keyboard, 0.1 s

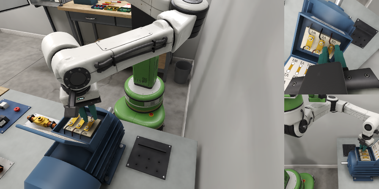R -167 390 287, 0 100 0, 94 0 33, 18. Base. Camera 664, 0 71 70, 100 0 0

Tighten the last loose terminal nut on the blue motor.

> d3 r18 w12
